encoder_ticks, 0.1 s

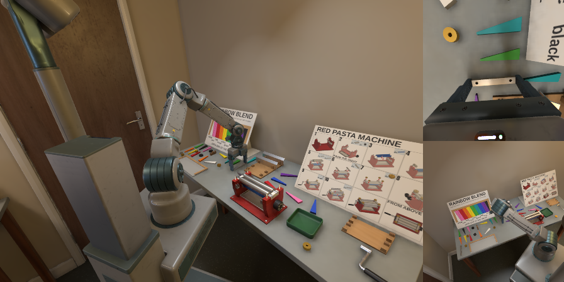R joints -20 53 -43 103 50 46 69, 561 -97 798, -1 0 -100, 88 -48 -1, 97. Torso joints 492. Base. Camera -367 -414 1371, 82 42 -38, 40 -91 -13
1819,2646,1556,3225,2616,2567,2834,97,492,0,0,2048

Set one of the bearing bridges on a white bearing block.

1809,2621,1539,3235,2597,2582,2842,87,492,0,0,2048
